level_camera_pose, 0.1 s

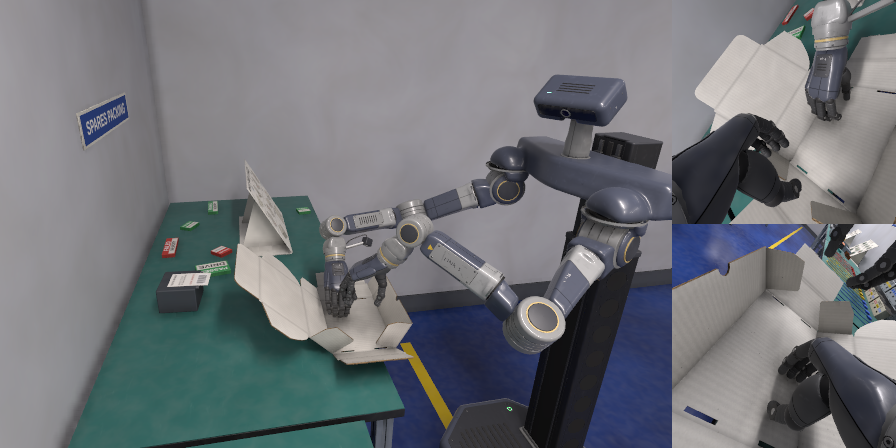R 27 715 1113, 0 100 0, 15 0 -99, 39, tips 15 20 124, 21 73 125, 4 76 125, -12 77 122, -27 79 109. L 81 588 956, 2 100 -1, 93 -2 -36, 48, tips 15 -18 124, 21 -78 125, 4 -82 125, -13 -79 121, -27 -82 111. Base. Camera 1552, 0 38 93, 100 -1 0
R507679528500600500515500401039t500500500i500500500m500500500r500500500l500500500 L520647489502600499593498464048t500500500i500500500m500500500r500500500l500500500 B500500500

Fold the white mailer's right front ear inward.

R507681529500600500515500401042t500499500i500503501r500499500 L515654499500600499596500473038t500495499i500503500m500501500r500502500l499498498
